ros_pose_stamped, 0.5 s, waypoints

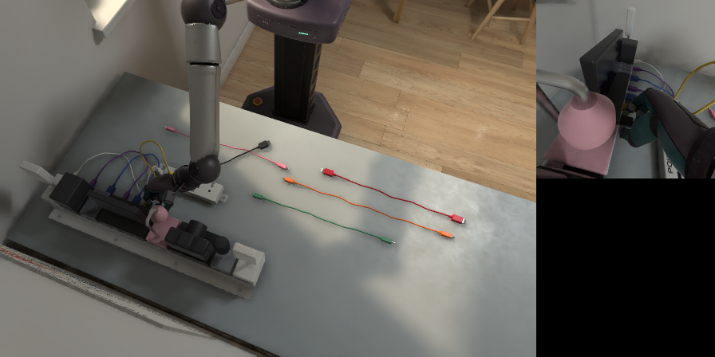R 755 -115 832, 47 -8 -88, -11 -99 3, 8, tips 12 33 123, 16 67 126, 6 45 62, -10 43 56, -22 42 51. Base. Camera 969 315 1797, -39 -17 -90, -37 93 -1
pose: {position: {x: 0.7546, y: -0.1153, z: 0.8324}, orientation: {x: 0.968, y: -0.048, z: 0.244, w: 0.027}}
gripper: {position: 0.0082}
thumb: {thumb_x: 0.0117, thumb_y: 0.0328, thumb_z: 0.1229}
index: {index_x: 0.0158, index_y: 0.0671, index_z: 0.1258}
middle: {middle_x: 0.0064, middle_y: 0.0447, middle_z: 0.0623}
ring: {ring_x: -0.0100, ring_y: 0.0433, ring_z: 0.0558}
little: {little_x: -0.0218, little_y: 0.0419, little_z: 0.0511}
base: {forward: 0.0000, left: 0.0000, turn_left: 0.000}

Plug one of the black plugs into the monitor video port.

pose: {position: {x: 0.7415, y: -0.1184, z: 0.8641}, orientation: {x: 0.970, y: 0.007, z: 0.241, w: 0.004}}
gripper: {position: 0.0117}
thumb: {thumb_x: 0.0118, thumb_y: 0.0303, thumb_z: 0.1228}
index: {index_x: 0.0158, index_y: 0.0691, index_z: 0.1258}
middle: {middle_x: 0.0064, middle_y: 0.0448, middle_z: 0.0628}
ring: {ring_x: -0.0102, ring_y: 0.0429, ring_z: 0.0552}
little: {little_x: -0.0211, little_y: 0.0411, little_z: 0.0514}
base: {forward: -0.0003, left: 0.0000, turn_left: -0.001}
